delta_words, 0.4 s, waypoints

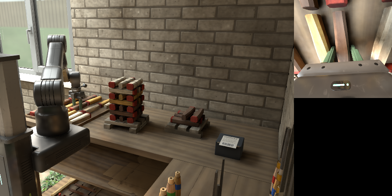R -499 599 1742, 0 100 0, 89 0 -45, 47. Base. Camera 625, 0 29 96, 100 -1 0

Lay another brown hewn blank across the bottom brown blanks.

R right 0 ccw 1 close 21 B500500500
